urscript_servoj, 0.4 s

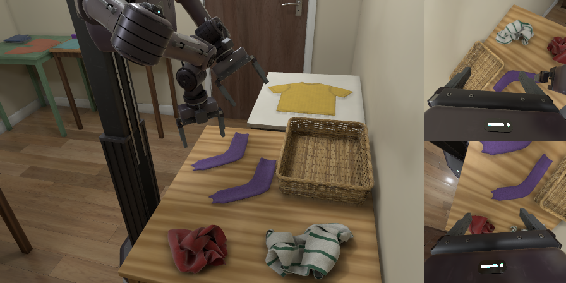R joints 86 45 -122 131 -61 -28 47, 285 -150 254, 7 4 -100, 84 54 8, 110. L joints 22 21 -61 124 -16 -89 26, 408 -51 372, 60 -19 -77, -70 -59 -40, 110. Torso joints 940. Base. Camera 621 -984 820, -29 79 -54, 95 30 -8
servoj([1.4932, 0.7819, -2.1309, 2.2866, -1.0598, -0.4941, 0.8225]) # right
rq_move(0) # right
servoj([0.3850, 0.3651, -1.0718, 2.1700, -0.2773, -1.5454, 0.4537]) # left
rq_move(0) # left
set_torso([0.940])
set_base([0.000, 0.000, 0.0000])

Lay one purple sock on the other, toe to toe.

servoj([1.4931, 0.7826, -2.1311, 2.2878, -1.0597, -0.4947, 0.8227]) # right
servoj([0.7097, 0.4283, -1.3446, 2.1005, -0.3839, -1.4483, 0.4598]) # left
